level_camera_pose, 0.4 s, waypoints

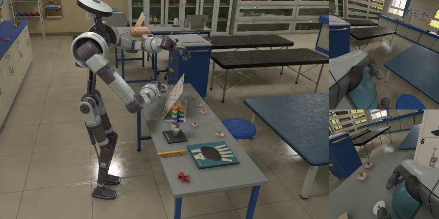R -9 1147 2554, -28 71 64, 92 0 40, 31, tips 24 22 135, 24 93 136, 9 55 93. L 237 814 2508, 65 71 -28, -40 0 -92, 31, tips 24 -23 135, 24 -94 137, 9 -54 93. Base. Camera 1210, 2 46 89, 100 -3 0
R498787888472571564592500540031t500500500i500500500m500500500 L559703877565571472460500408031t500500500i500500500m500500500 B500500500

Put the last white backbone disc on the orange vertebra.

R497797895471573562591501542032t500500501 L559703877565571471460499408032i500500499
